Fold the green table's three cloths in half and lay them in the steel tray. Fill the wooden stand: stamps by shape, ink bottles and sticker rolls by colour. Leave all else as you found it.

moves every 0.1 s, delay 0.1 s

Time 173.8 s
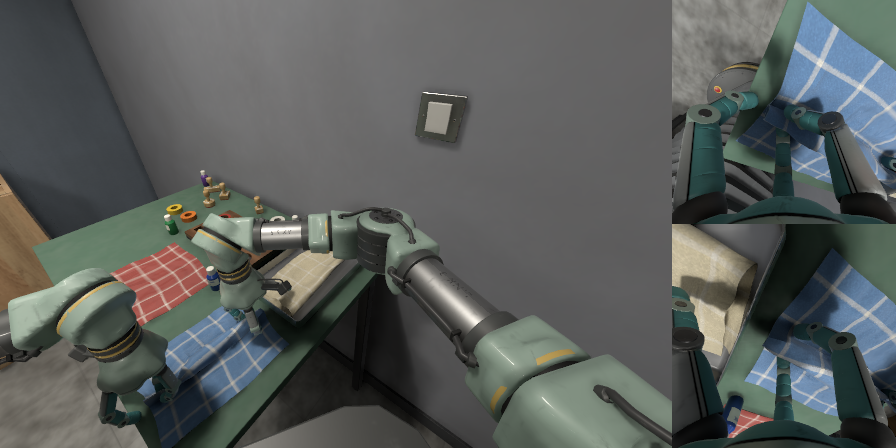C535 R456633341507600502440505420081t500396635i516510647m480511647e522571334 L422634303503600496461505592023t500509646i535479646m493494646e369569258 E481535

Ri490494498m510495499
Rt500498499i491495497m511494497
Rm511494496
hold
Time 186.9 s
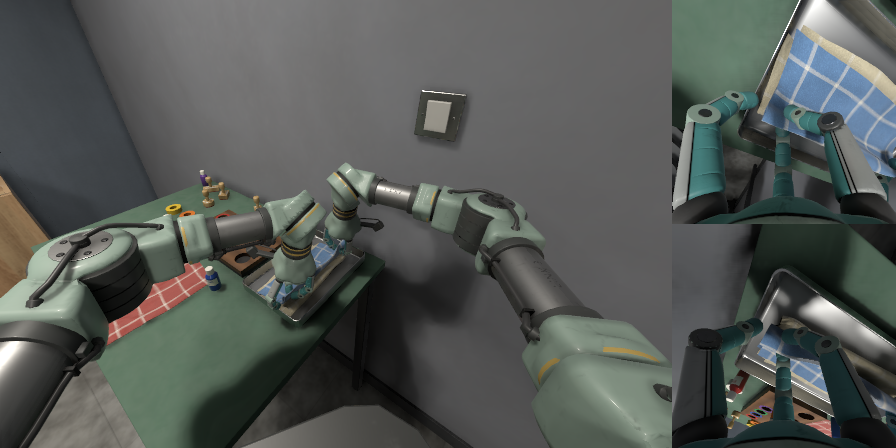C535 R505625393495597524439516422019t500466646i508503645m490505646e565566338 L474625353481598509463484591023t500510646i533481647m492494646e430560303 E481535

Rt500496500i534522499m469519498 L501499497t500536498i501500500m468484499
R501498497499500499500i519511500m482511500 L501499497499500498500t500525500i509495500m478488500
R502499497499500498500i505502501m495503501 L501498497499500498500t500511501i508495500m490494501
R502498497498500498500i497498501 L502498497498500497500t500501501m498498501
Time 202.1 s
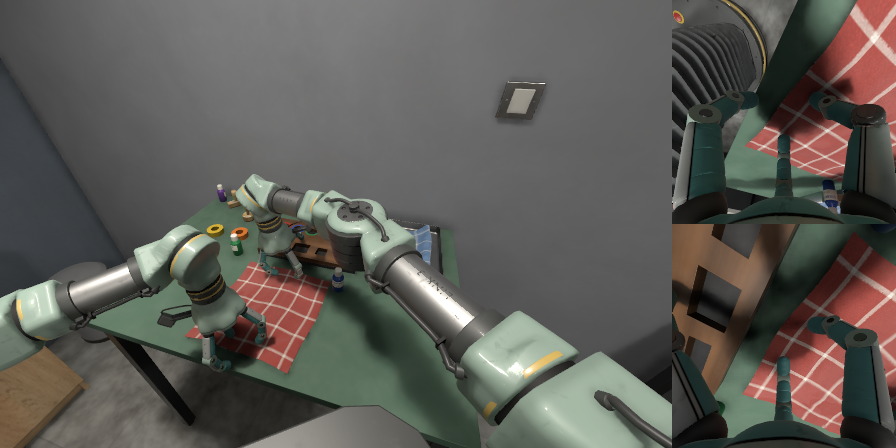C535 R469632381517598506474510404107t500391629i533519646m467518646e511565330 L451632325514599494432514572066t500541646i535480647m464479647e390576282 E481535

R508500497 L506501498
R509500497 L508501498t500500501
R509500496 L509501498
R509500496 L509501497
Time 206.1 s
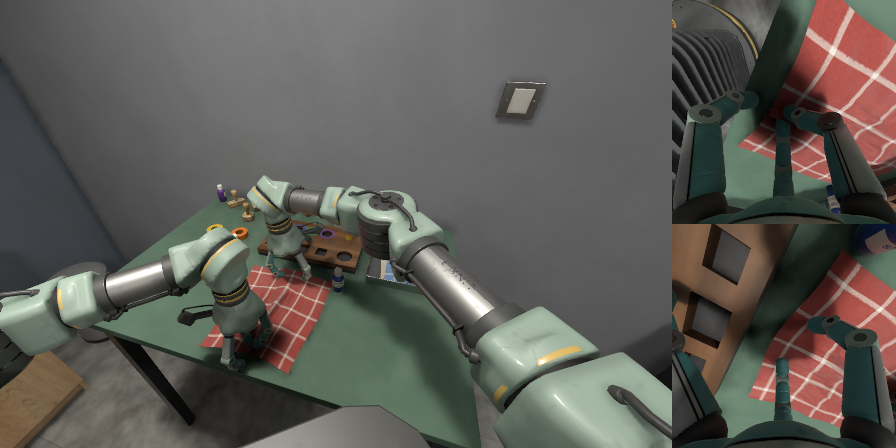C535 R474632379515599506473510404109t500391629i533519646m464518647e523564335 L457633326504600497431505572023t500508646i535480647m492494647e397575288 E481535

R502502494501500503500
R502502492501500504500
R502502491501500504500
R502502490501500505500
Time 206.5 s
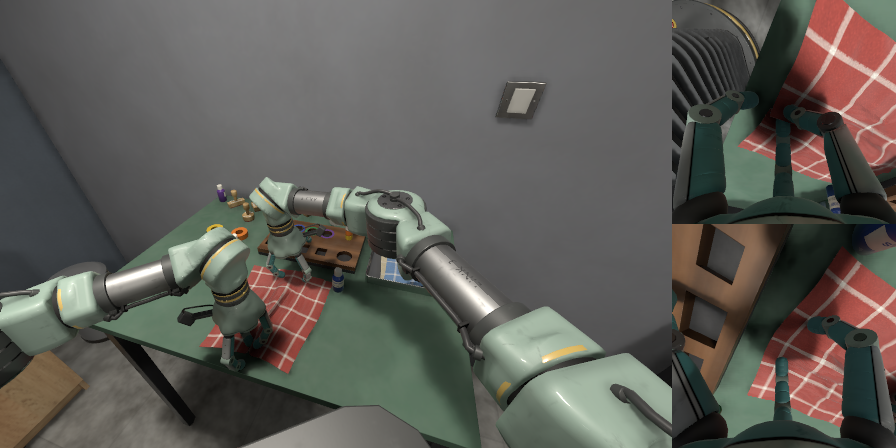C535 R474632378512599507473510404108t500391629i533519646m465516646e526564336 L457633326504600497431505572023t500508646i535480647m492494647e397575288 E481535

R501502490501500505500
hold
hold
R501500497
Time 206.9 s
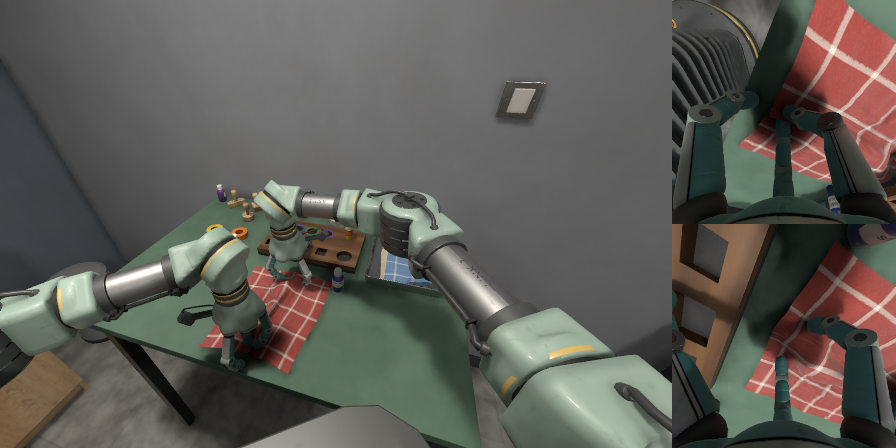C535 R474633376507599509472510405107t500391629i533519646m467515646e532565337 L457633326504600497431505572023t500508646i535480647m492494647e397575288 E481535

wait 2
Ri491495500
Ri492495502m510499502
Ri491495501m510502502
Ri490494500m512504502
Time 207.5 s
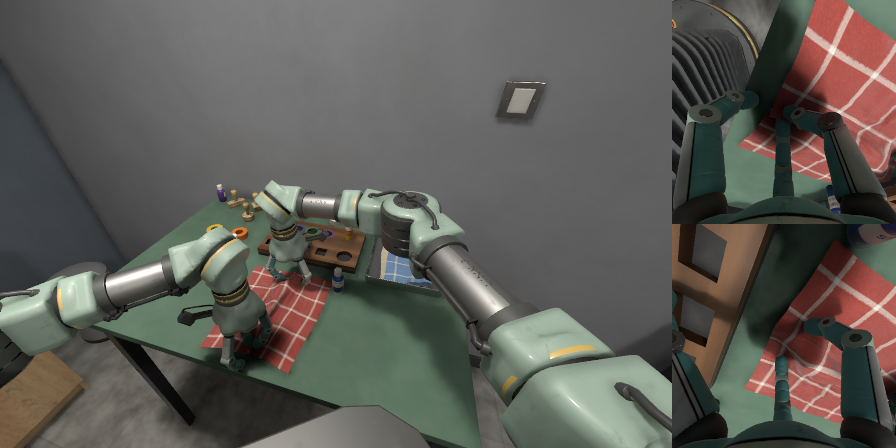C535 R474633376506599509472510405102t500391629i528516647m467515647e532565337 L457633326504600497431505572023t500508646i535480647m492494647e397575288 E481535

Rm513506502
R502502498500500499500t500498499m515507500
R503502498t500498499m517505498
Rt500498499m516504497
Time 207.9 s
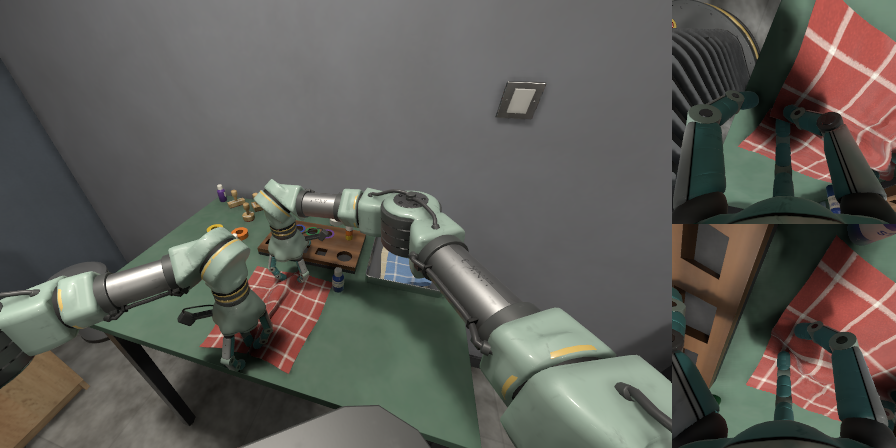C535 R474632376506599509472510405091t500392630i519511647m474516650e532565337 L457633326504600497431505572023t500508646i535480647m492494647e397575288 E481535

Rt500496497
hold
Rt500496496
Rt500498498
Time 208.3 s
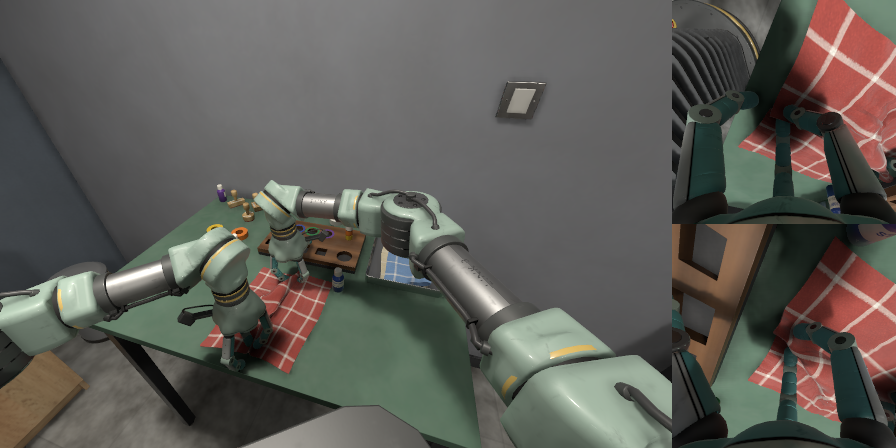C535 R474632376506599509472510405089t500386626i518510647m487518648e532565337 L457633326504600497431505572023t500508646i535480647m492494647e397575288 E481535

Rt500499499
hold
R502501498500500501500
R503500499501500502500
R503500499501500503500
hold
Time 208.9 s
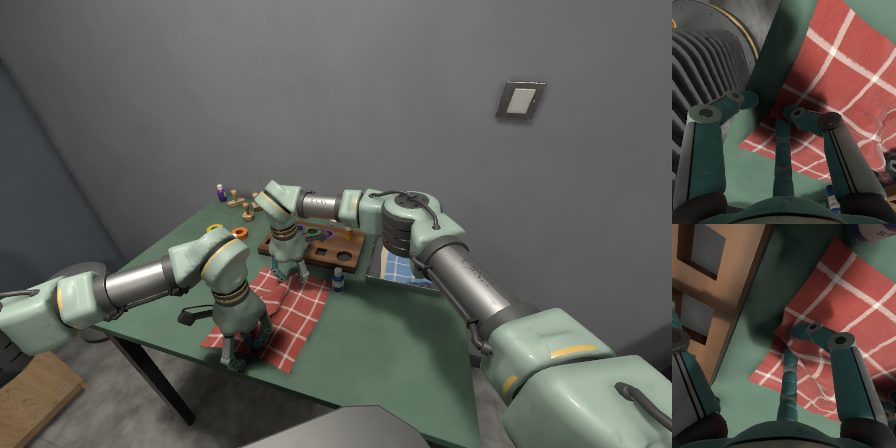C535 R474633375505599509472510405089t500385625i518510647m487518647e533565338 L457633326504600497431505572023t500508646i535480647m492494647e397575288 E481535

hold
hold
Ri492495500m506493500
Ri491495499m506487498
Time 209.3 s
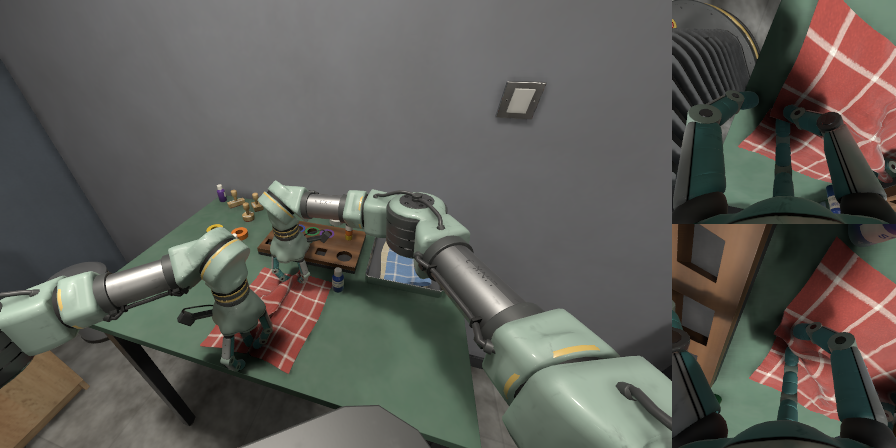C535 R474633376503600509472510405088t500385625i517510647m488519648e535566338 L457633326504600497431505572023t500508646i535480647m492494647e397575288 E481535

Ri490495498m506486497
Ri490495497m506488496
hold
Ri494497498
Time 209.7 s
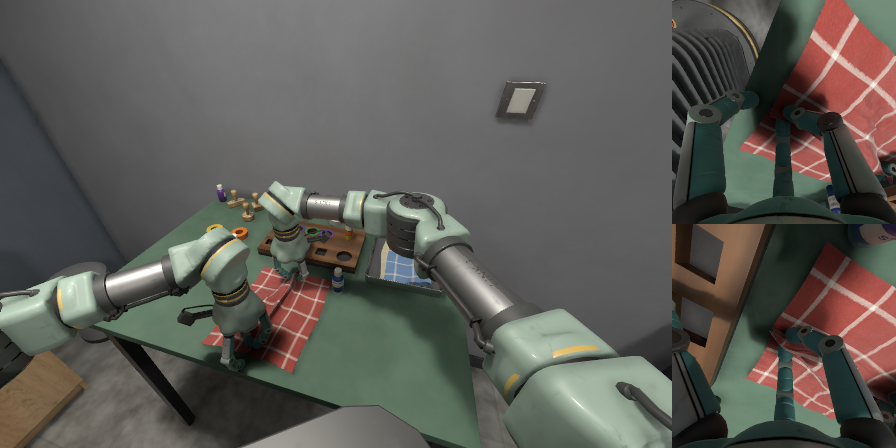C535 R474633375504600509472510405073t500385625i509504646m491505646e535566338 L457633326504600497431505572023t500508646i535480647m492494647e397575288 E481535

hold
Rm505497498
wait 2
R500495498 L501496500
R500492497 L501492500
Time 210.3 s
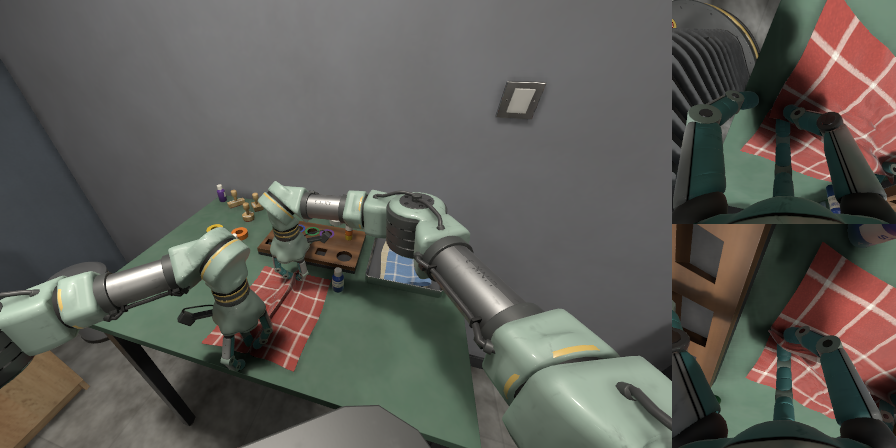C535 R474633375504599509472510405073t500385625i509503646m492505646e535566338 L457633326504600497431505572023t500508646i535480647m492494647e397575288 E481535

R500488497 L501488500
R501485498 L501485500
R501482498 L501483499
R501481498 L501481499
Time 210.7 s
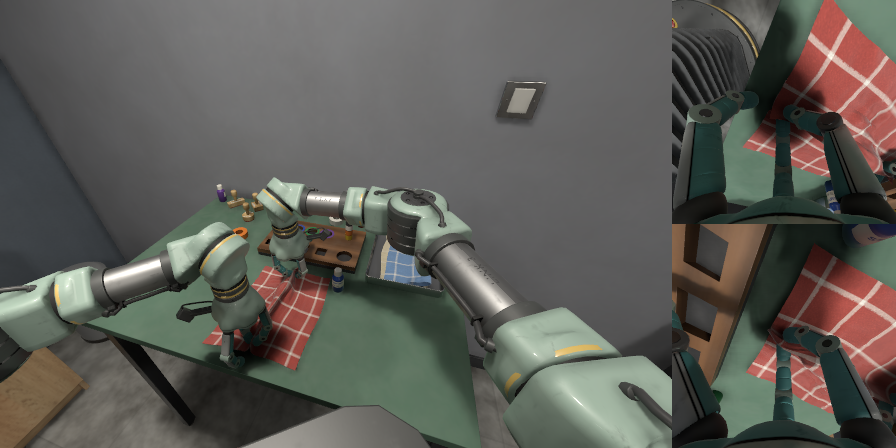C535 R474629375504599510472510405072t500386625i509503646m492504646e535563338 L457630326504600497431505572023t500508646i535480647m492494647e397572288 E481535

R501478498 L500478499
R500475499 L500474499
R501471499 L500471499
R501467499 L500467499
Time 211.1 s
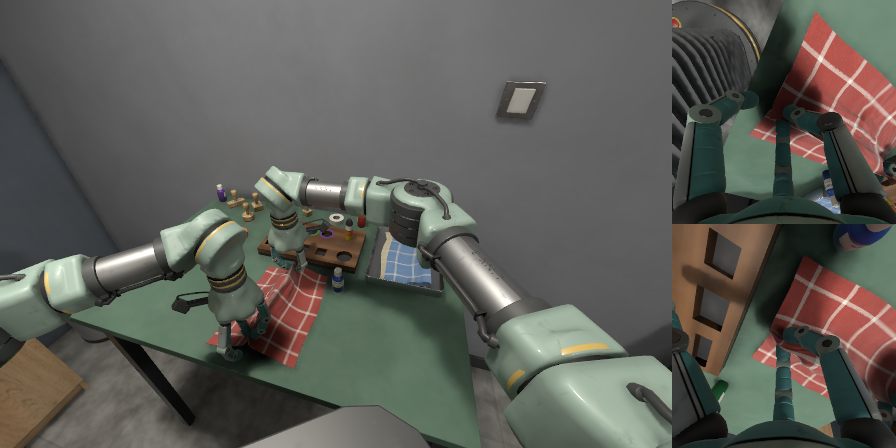C535 R474622375504599509472510405072t500385625i508502646m491504646e535558338 L457623326504600497431505572023t500508646i535480647m492494647e397567289 E481535

R501464498 L500465499
R501464498 L501464499
R500465499 L501465499
R500467499 L501467499500501500500
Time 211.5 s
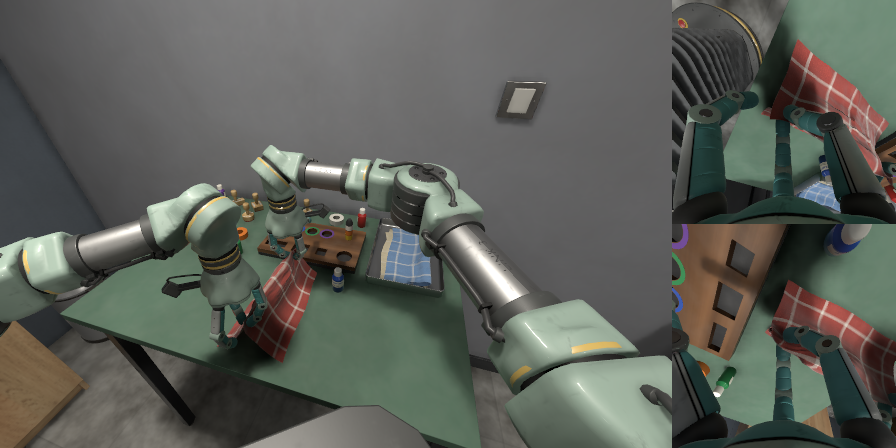C535 R474611375504599510472510405072t500385625i508502646m491504646e536550338 L457611326504600497431505572023t500508646i535480647m492494647e397559289 E481535

R501469501502503502500 L500469501500503502500
R503472502503506503500 L500471504501506503500
R505473506504508504500 L501473508502508504500
R507474510504508504500 L501474513503509505500
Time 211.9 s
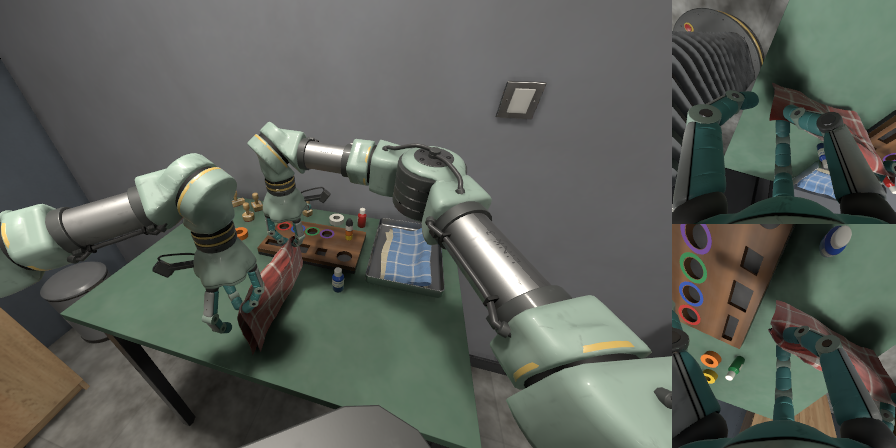C535 R475601376502599511468511406072t500386625i508502646m492504646e537545337 L457601327502600498434503575023t500508646i535480647m492494647e399550290 E481535

R508474516504508504500 L500475518503509505500
R510475520504508504500 L500475523503509505500
R511476524504509504500 L499476528503509505500
R513477527504509504500 L500477533504509505500
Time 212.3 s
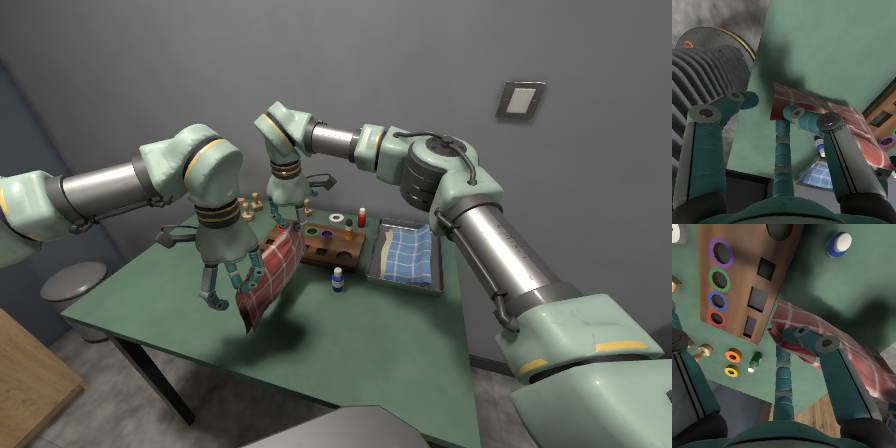C535 R477593381499599516458514410072t500386625i508502646m491504646e539541337 L457593334496600501442497582023t500508646i535480647m492494647e404541292 E481535

R514478530504509505500 L499478537504509506500
R516479532504509505500 L499478541504509506500e533484511
R517479535505509504500 L499479544503509505500
R518480537505509504500 L499480547503509505500
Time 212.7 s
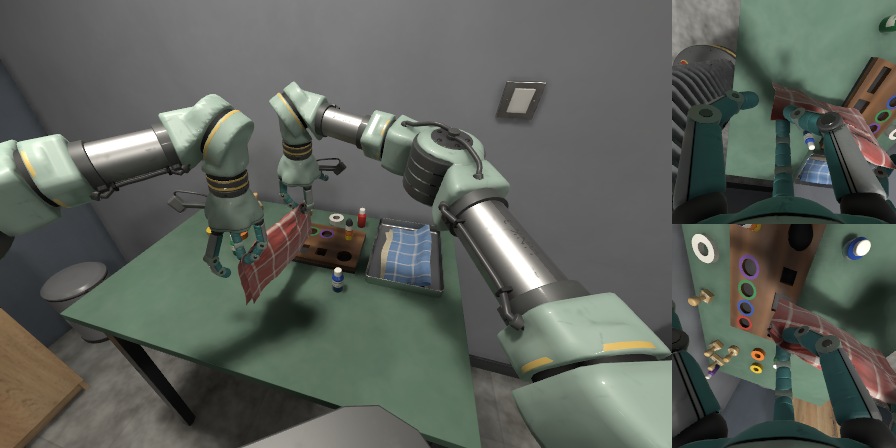C535 R481587391496598520450515415072t500386625i508502646m491504646e539539336 L456587345491599505450491586023t500508646i535480647m492494647e411536294 E481535

R517481539505508504500 L499482550503509505500
R517484537504508504500 L499483550504508505500
R512488526 L500487535503506504500
R507493512502503501500 L500493518
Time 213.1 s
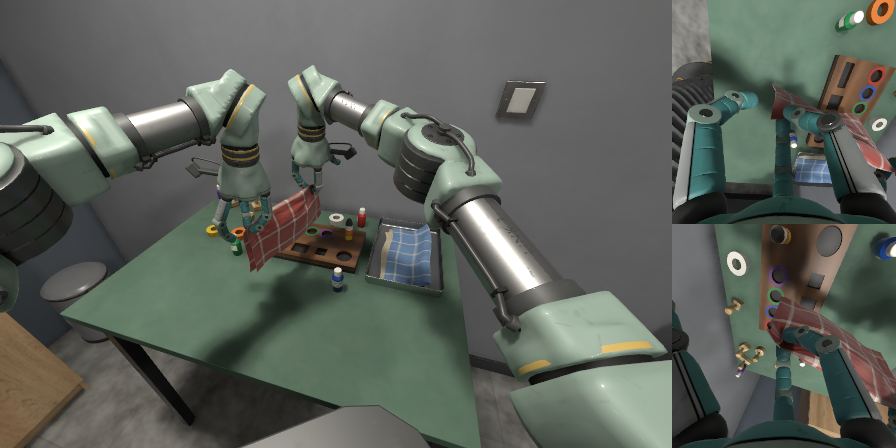C535 R486581404493597525441516421072t500385625i508502646m491504646e534538335 L456581362486599508460487591023t500508646i535480647m492494647e427532298 E481535

hold
hold
L499498498501500500500
hold
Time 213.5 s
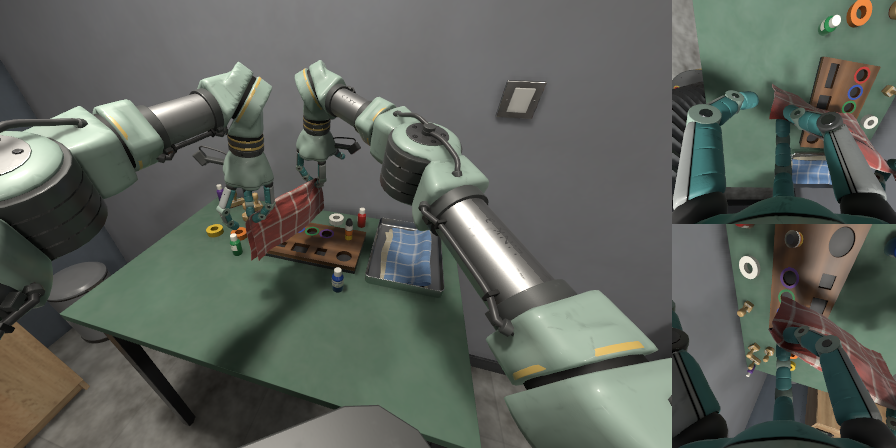C535 R488579408493596526439517423072t500386625i508502646m491504646e530537334 L456580367484598510463484592023t500508646i535480647m492494647e432531299 E481535

hold
hold
R499500496 L499499497
hold
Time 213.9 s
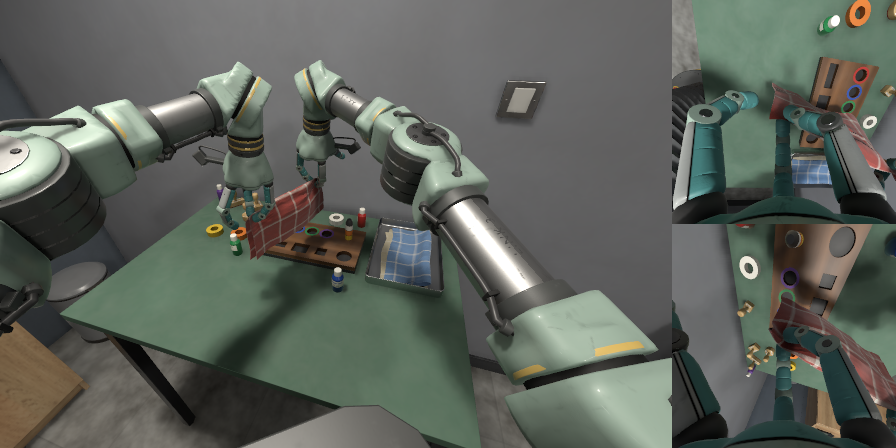C535 R488579408493596527439517423072t500386625i508502646m491504646e530537334 L456579367484598511463484591023t500508646i535480647m492494647e432531299 E481535

hold
hold
hold
hold
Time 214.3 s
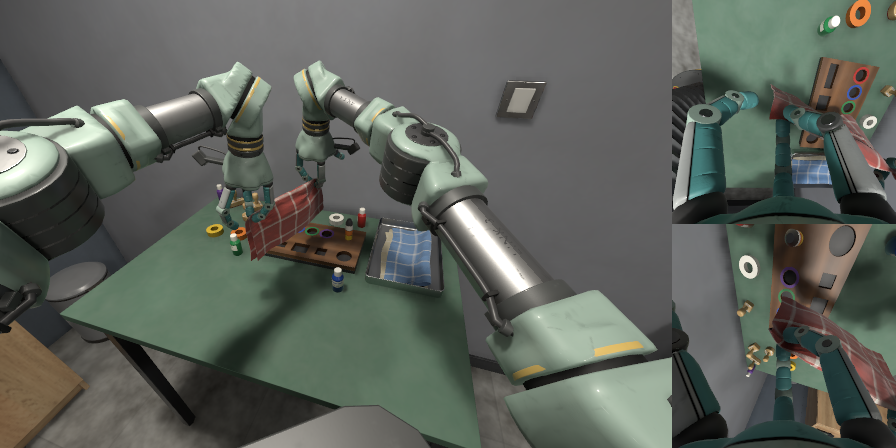C535 R488579408493596526439517423072t500386625i508502646m491504646e529537334 L456580367484598511463484591023t500508646i535480647m492494647e432531299 E481535

L499499498
hold
hold
hold
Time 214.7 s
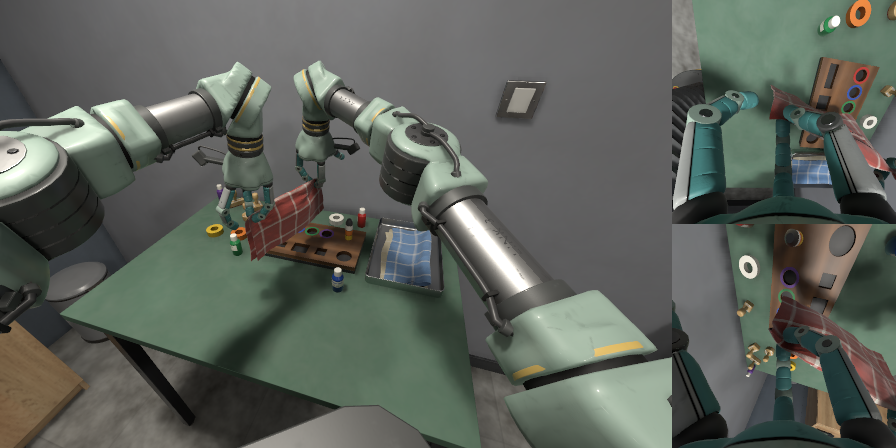C535 R488580408493596526439517423072t500386625i508502646m491504646e529537334 L456580367484598511463484591023t500508646i535480647m492494647e432531299 E481535

hold
hold
hold
hold
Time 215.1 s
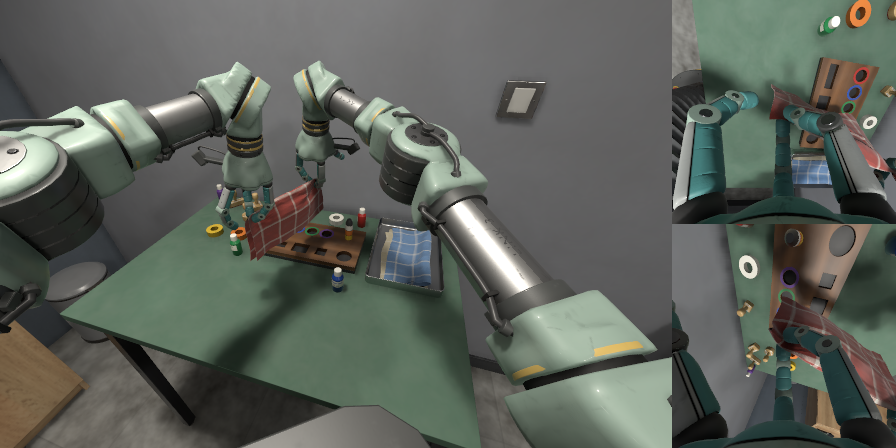C535 R488580408493596526439517423072t500386625i508502646m491504646e529537334 L456580367484598511463484591023t500508646i535480647m492494647e432531299 E481535

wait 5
Rt500508507
Rt500524518
Rt500523517
Rt500526515
Rt500527511
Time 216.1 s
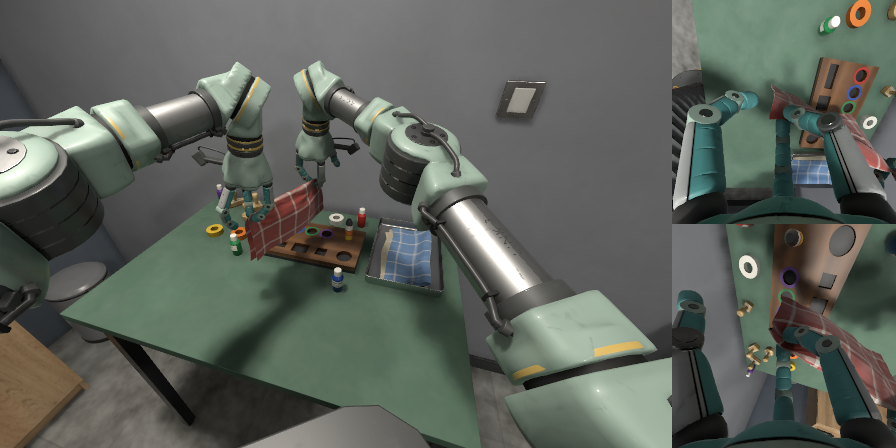C535 R488580408493596526439517423056t500411644i508502646m491504646e529537334 L456580367484598511463484591023t500508646i535480647m492494647e432531299 E481535

Rt500525509
Rt500520505
Rt500515502
Rt500510500
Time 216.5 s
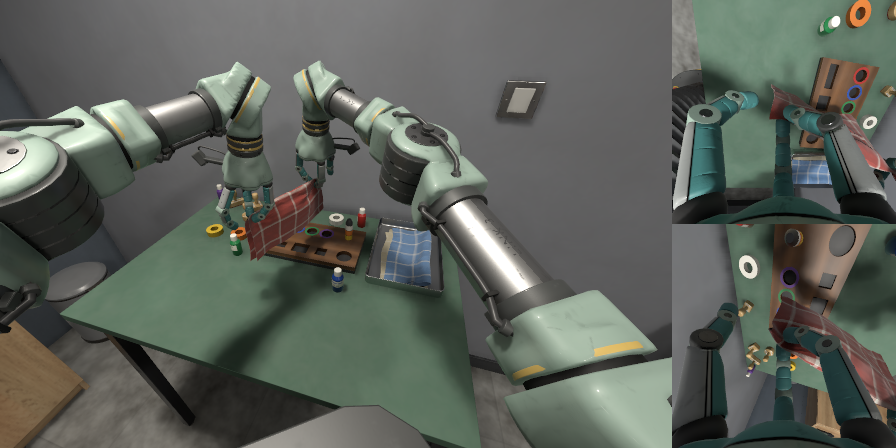C535 R488580408493596526439517423037t500439653i508502646m491504646e529537334 L456580367484598511463484591023t500508646i535480647m492494647e432531299 E481535

Rt500509499
Rt500509499
Rt500510498
Rt500510498
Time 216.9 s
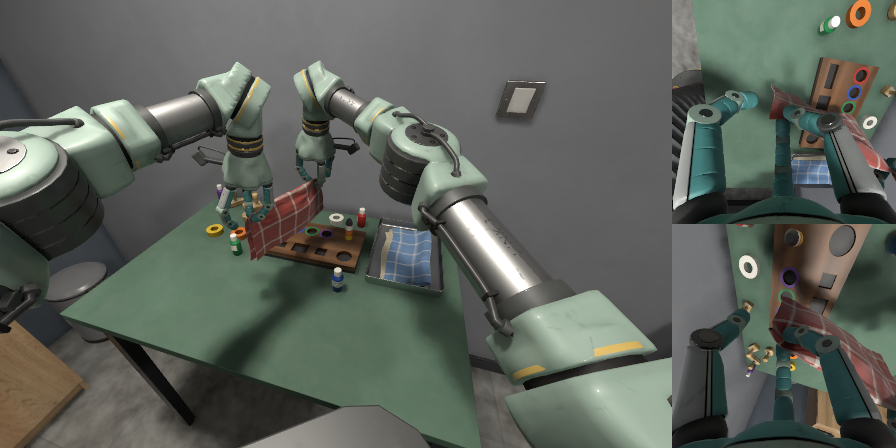C535 R488580408493596526439517423029t500451652i508502646m491504646e529537334 L456580367484598511463484591023t500508646i535480647m492494647e432531299 E481535

Rt500509497
Rt500509496 B499498501
Rt500507497 B494492503
Rt500504498 B488483506
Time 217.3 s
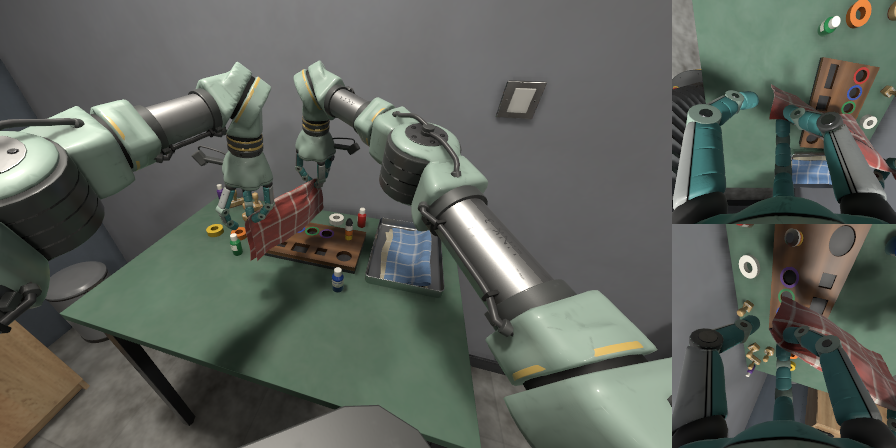C535 R488580408493596526439517423021t500463647i508502646m491504646e531537333 L456580367485598511463484591023t500508646i535480647m492494647e433531298 E481535

B481473509
B475465512
B470458515
R504499495 B467453517
